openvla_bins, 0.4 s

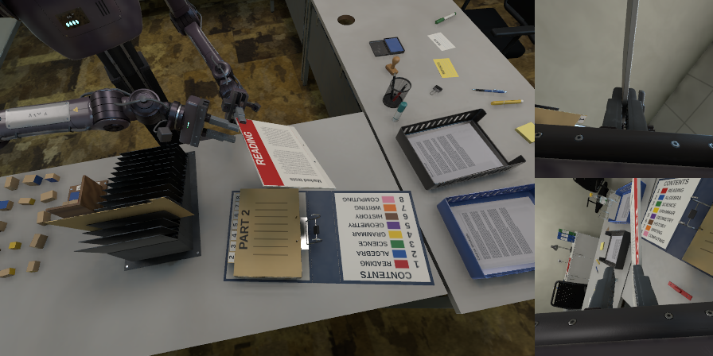R -89 -114 648, 94 25 24, -34 76 55, 22. L -77 -166 761, 26 67 -69, 33 -74 -59, 4. Base. Camera 1616, -5 -45 -89

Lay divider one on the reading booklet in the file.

127 128 127 128 128 128 51 120 194 156 163 167 141 0 128 128 128
